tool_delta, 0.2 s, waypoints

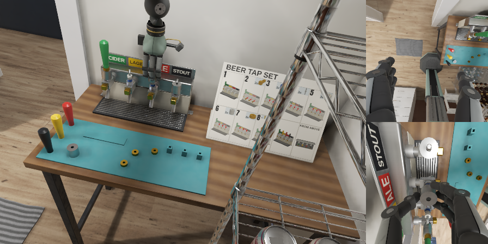R -51 463 784, 0 100 0, -9 0 -100, 30, tips 0 -22 145, 23 16 146, 0 26 147, -23 17 145. L -572 128 761, 0 100 0, 98 0 -17, 126, tips 0 76 145, 23 -74 147, 0 -74 147, -23 -74 147. Base. Camera 671, 8 66 75, 99 -12 0

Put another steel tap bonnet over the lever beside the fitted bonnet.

R500501523500501500484t500505499i500500500m500490497r500500500 L500500500500500500500 B500500500
